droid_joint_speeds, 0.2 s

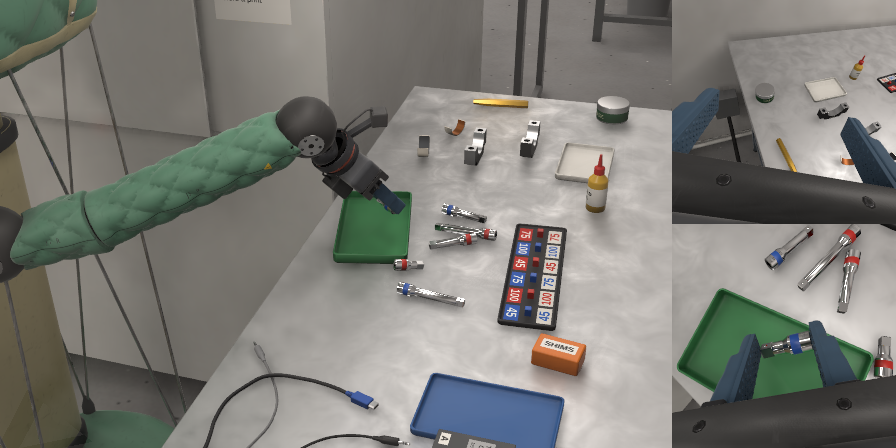R joints 2 -6 -31 107 12 -75 155, 616 191 72, 36 53 -77, 83 -56 1, 45. L joints 111 28 123 104 -64 -100 22, 550 800 321, 87 -27 -41, -34 -94 -10, 110. Torso joints 916. Camera 1130 -1003 816, -39 76 -52, 90 43 -5

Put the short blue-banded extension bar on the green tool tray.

[-0.13, 0.03, -0.10, 0.04, 0.02, 0.05, -0.06, 0.63, 0.00, 0.00, 0.00, 0.00, 0.00, 0.00, 0.00, 0.00, 0.000]
